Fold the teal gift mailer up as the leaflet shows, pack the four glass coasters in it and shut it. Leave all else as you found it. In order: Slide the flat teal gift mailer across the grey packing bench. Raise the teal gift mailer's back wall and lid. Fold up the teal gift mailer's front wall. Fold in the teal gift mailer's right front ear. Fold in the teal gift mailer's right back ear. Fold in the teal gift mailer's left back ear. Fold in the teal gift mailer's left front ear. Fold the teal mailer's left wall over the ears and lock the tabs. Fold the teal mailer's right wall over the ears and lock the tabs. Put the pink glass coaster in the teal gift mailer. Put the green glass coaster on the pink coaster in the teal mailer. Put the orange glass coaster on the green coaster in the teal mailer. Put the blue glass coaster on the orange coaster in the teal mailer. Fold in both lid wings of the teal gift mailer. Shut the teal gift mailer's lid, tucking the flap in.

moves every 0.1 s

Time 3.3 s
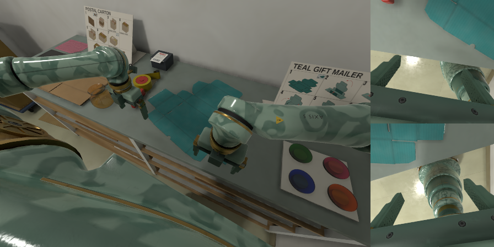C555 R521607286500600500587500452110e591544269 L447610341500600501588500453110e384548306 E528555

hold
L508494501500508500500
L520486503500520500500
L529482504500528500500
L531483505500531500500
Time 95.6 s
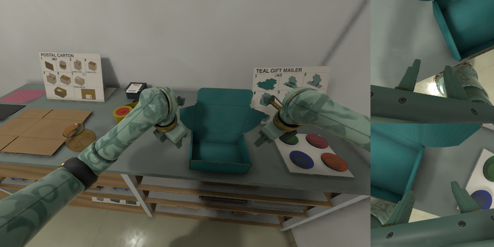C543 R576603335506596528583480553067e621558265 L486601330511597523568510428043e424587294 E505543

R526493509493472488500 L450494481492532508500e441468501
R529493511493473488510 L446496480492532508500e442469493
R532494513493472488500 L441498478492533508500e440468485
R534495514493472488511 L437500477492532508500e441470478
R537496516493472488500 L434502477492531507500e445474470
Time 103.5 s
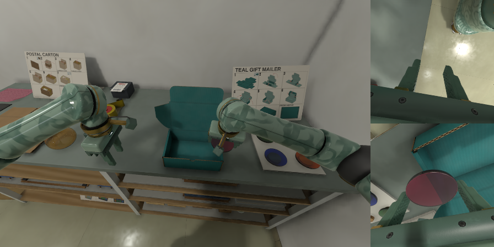C543 R533611336510594531404501528088e595568285 L442600314500600500491500400043e382567280 E505543

R430495502499486501500
R432492512499485501500
R445492515499487501500
R471495509
hold
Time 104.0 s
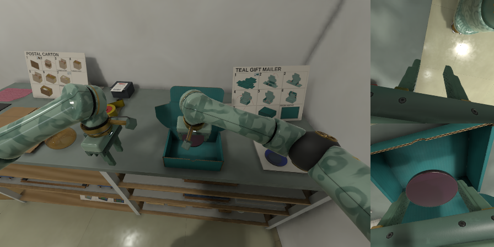C543 R508609341503595530400501509088e572566294 L442600314500600500491500400043e382567280 E505543

hold
hold
R500499500
hold
R500499501
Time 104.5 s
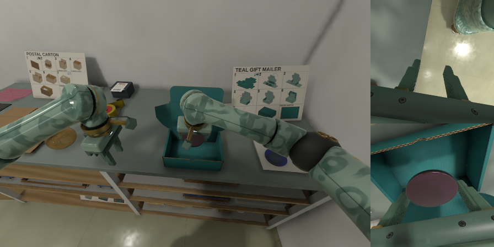C543 R508609341503595531400500509088e572566294 L442600314500600500491500400043e382567280 E505543

hold
hold
hold
R502523506
R503548511
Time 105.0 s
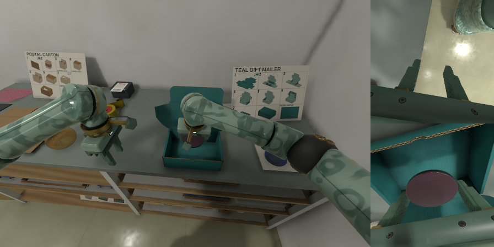C543 R508615343503595530400500509088e571568294 L442600314500600500491500400043e382567280 E505543

R502561510
R501556505
R501540501
R500523499
R500509499
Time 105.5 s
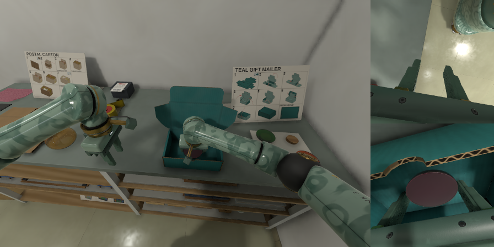C543 R509637345503595531400500509088e568580289 L442600314500600500491500400043e382567280 E505543

R500503499500500500515
hold
hold
hold
R501496499
R502474495
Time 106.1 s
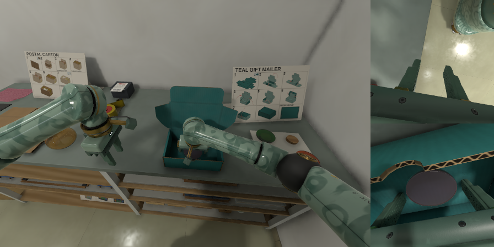C543 R509636345503595530400500508103e568580289 L442600314500600500491500400043e382567280 E505543

R504450491500501500500
R514441487500504500503
R527446485500508500500
R544462486499511500500
R557479489498512500500e545488489
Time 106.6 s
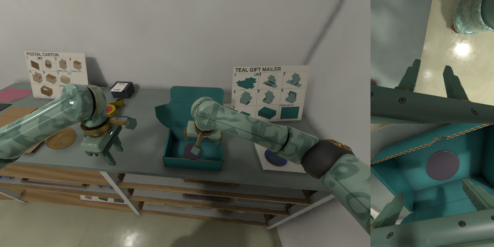C543 R516613339504595531401499516106e582569291 L442600314500600500491500400043e382567280 E505543

R564493494498512500500
R566501497499511500500
R567504500499508499500
R566504503499505499500
R565501509499501500500
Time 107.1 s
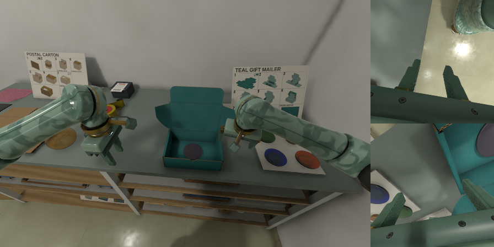C543 R553612337510596528406500534106e605568279 L441600315500600500491500400043e382567280 E505543

R563500514500496500500
R561500521500493499500
R559502527500492499500
R555503534501492499500
R552505539501492500500
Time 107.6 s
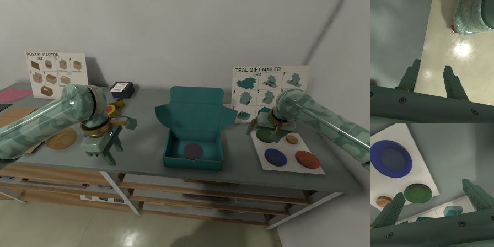C543 R584613349507596528403500523106e615566270 L442600315500600500491500400043e382567280 E505543

R546510541501491500500
R539515540501491500500
R523512526501494499500
hold
R500499501
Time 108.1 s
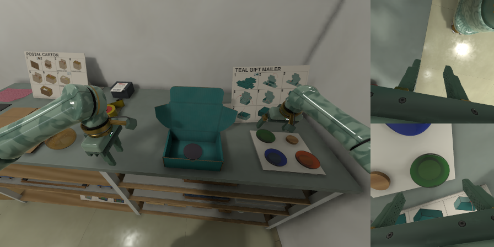C543 R601618364503596528401499512106e608567276 L441600314500600500491500400043e382567280 E505543

hold
hold
R500520501
R500537500
R500539500
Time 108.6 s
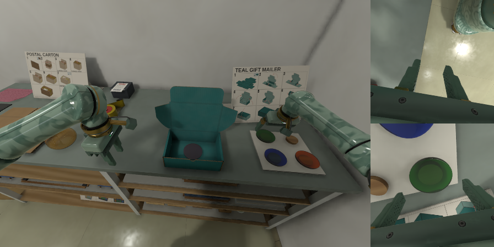C543 R601626364503596528401500512106e607570276 L442600315500600500491500400043e382567280 E505543

R499527500501500500493
R499514500
hold
hold
R500499499500500500460
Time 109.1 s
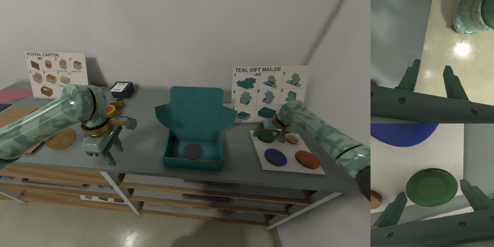C543 R601633364503596529401500512099e605573276 L442600315500600500491500400043e382567280 E505543

R500499499500500500460
R500499500500500500490
R500499500500500500490
R500498500500500500490
R500493500
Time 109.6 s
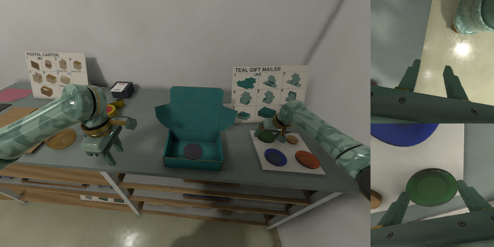C543 R601633364503596529401500512088e605572276 L441600314500600500491500400043e382567280 E505543

R498484498
R489469487500503500500
R479459475500507500500
R467462465500508500500
R458473461499508501500
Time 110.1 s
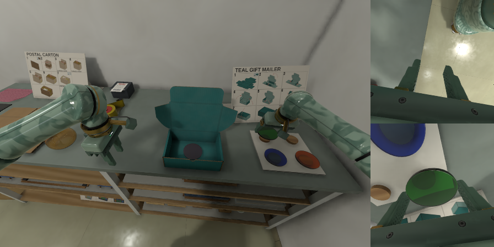C543 R593618356506595530402500519088e613569271 L441600315500600500491500400043e382567280 E505543

R451483462498508501500
R446489464498508500500
R442492470499507500500
R439495475499506501500
R437497483499505501500
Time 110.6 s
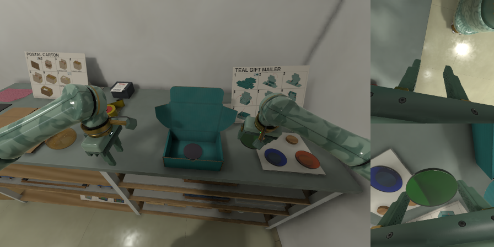C543 R565612340509595528405500532088e611568273 L442600315500600500491500400043e382567280 E505543

R435499489499503500500
R434498493499498500500
R434498495500492500500
R434497497500489500500
R435496501500487500500
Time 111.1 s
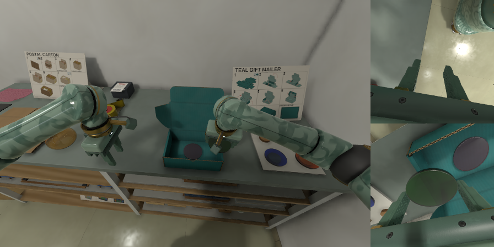C543 R531612336508596528403501526088e590568288 L442600315500600500491500400043e382567280 E505543

R437494510500486501500e449502517
R444492516501487501500e451501513
R465494512501492501500
R487497505
hold
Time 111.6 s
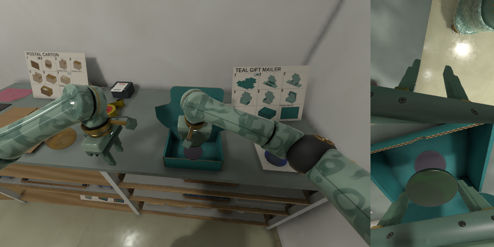C543 R509609341503596529400501509088e571568294 L442600314500600500491500400043e382567280 E505543

hold
R500499500
hold
R500511503
R501533508
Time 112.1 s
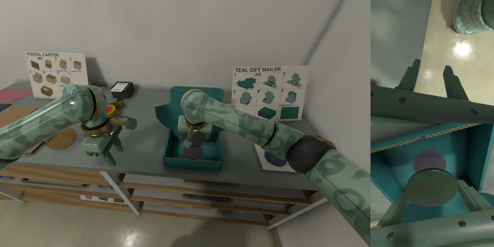C543 R508610342503596529400500509088e571569293 L442600315500600500491500400043e382567280 E505543

R501550510
R501554507
R501544502
R500528499
R500514499
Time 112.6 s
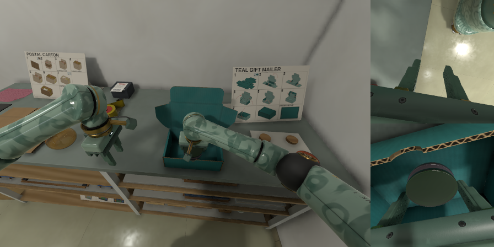C543 R509634345503596529400500509088e567580289 L442600315500600500491500400043e382567280 E505543

hold
R500501499500500500515
hold
hold
hold
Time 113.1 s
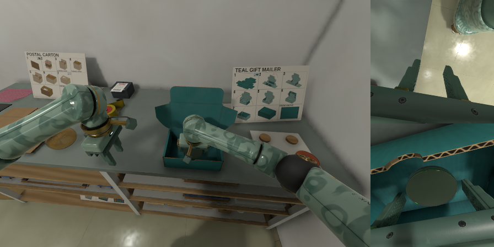C543 R509635345503596529400500509103e567581288 L442600315500600500491500400043e382567280 E505543

R501485498
R503458493
R512441488500502500500
R526442483500507500500
R542458484499511500503
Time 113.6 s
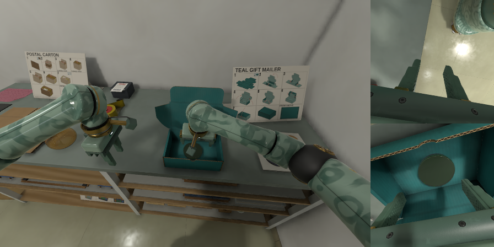C543 R512618341503595530401500511103e576573291 L442600315500600500491500400043e382567280 E505543

R557477488499513500500
R567494493499513499500
R570504496499512499500
R570507499499508500500
R570505502
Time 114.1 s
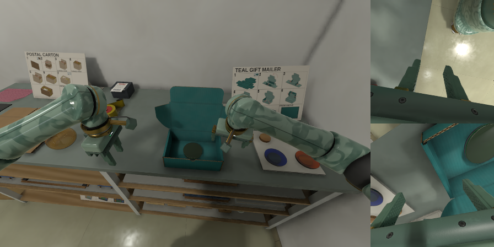C543 R546611337509595528405499533106e601569281 L442600315500600500491500400043e382567280 E505543

R570503502500499499500e541501466
R569501500500495499500e538500464
R569501498500492499500
R569500496500491500500
R569501494500491500500
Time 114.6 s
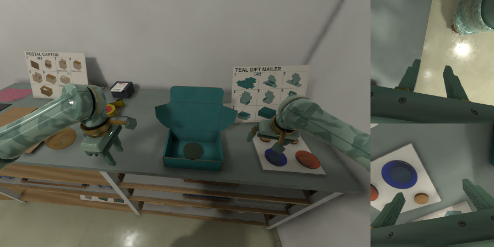C543 R582612336506596528403499524106e620567262 L441600314500600500491500400043e382567280 E505543

R569501493500491499500
R568503493500491499500
R568504492501491499500
R566507491501490500500
R565513490500490500500
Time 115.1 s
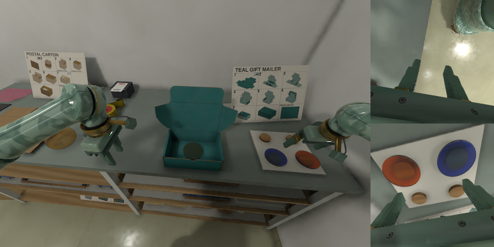C543 R618614332502596529400500507106e631561245 L441600314500600500491500400043e382567280 E505543

R549513492500492499500
R525507495
hold
R499499500
hold
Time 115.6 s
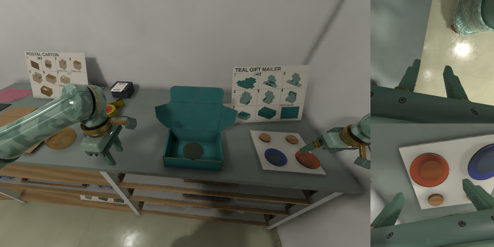C543 R631618330500596529400500500106e632561241 L442600314500600500491500400043e382567280 E505543

hold
R500519500
R501537500
R501539500
R501527500501500500493
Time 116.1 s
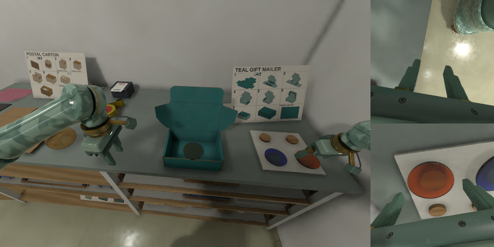C543 R631628330500596529400500500106e630565242 L442600314500600500491500400043e382567280 E505543

R499514499
R499505499500500500460
R500500500500500500460
R500500500500500500490
R500500499500500500490
R500498499500500500490
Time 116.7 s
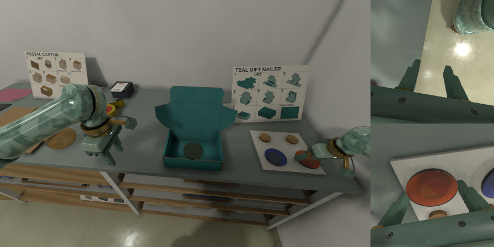C543 R631633330500596529400500500088e630567242 L441600314500600500491500400043e382567280 E505543

R500493500
R497484501
R481471503500504500500
R462462505500508500500
R446466507500509500500
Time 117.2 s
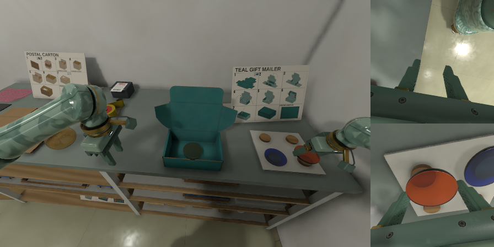C543 R626625331501596530400500504088e630563243 L441600314500600500491500400043e382567280 E505543

R437475508499509501500
R433484508499509501500
R431487508500509501500
R431490507500508500500
R431491506500508500500
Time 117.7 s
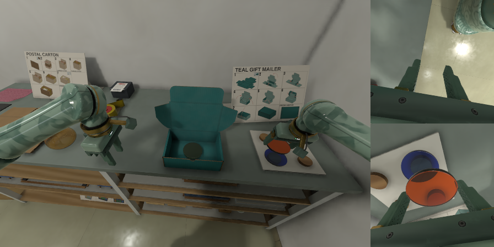C543 R590614336506596529402500522088e623567258 L441600314500600500491500400043e382567280 E505543

R431494504500508500500
R431495502500508501500
R431497499499507501500
R431498497499506501500
R431498497500500500500
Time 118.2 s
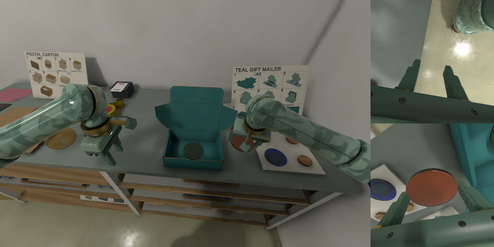C543 R557612337510596527406500533088e605569278 L441600314500600500491500400043e382567280 E505543

R431498497500493500500
R431497498500489501500
R432496501500487501500
R434494511501486501500e446501518
R440492517501486501500e447501514
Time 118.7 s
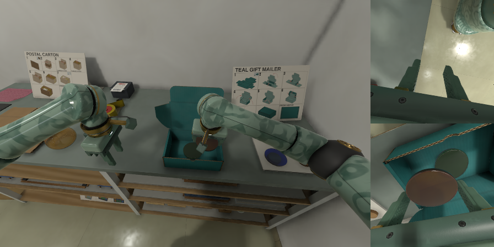C543 R518611339505596528401500517088e579570291 L441600314500600500491500400043e382567280 E505543

R462494513501491501500
hold
R500498501
hold
R501503501
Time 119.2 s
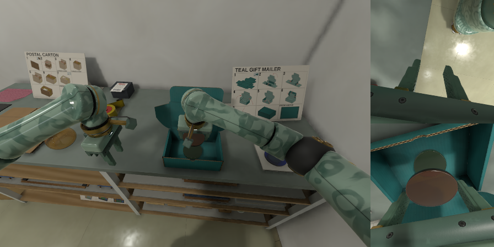C543 R508609342502596529400499509088e570569293 L441600314500600500491500400043e382567280 E505543

R501521505
R501541509
R501550507
R500547503
R500533499
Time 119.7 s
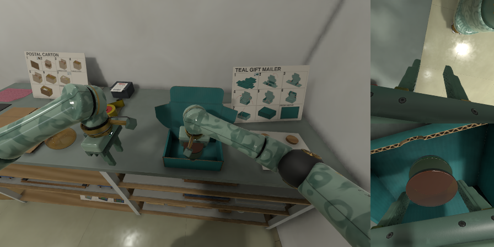C543 R509626345502596529400500509088e568578289 L442600314500600500491500400043e382567280 E505543

R500518499
R500507499
R500502499500500500515
R500500499
hold
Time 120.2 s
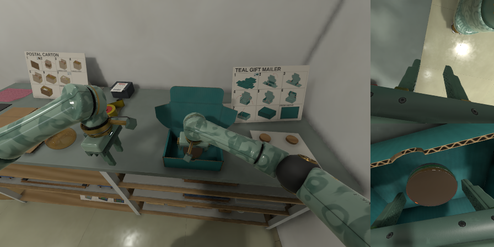C543 R509633345502596529400500509103e568581288 L442600314500600500491500400043e382567280 E505543

hold
R500495499
R502472495
R505448490500501500503
R518442485500505500500
R534451483499509499500
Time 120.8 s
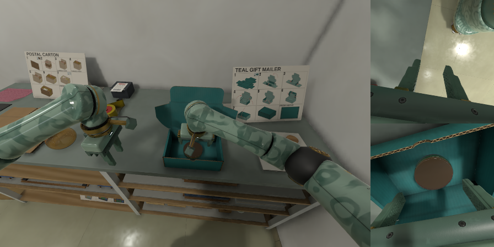C543 R512616341503595530401499511106e573574291 L442600314500600500491500400043e382567280 E505543

R551470486499512499500
R563489490499513500500
R568503495499512500500
R569508498499510499500
R569508501499506499500
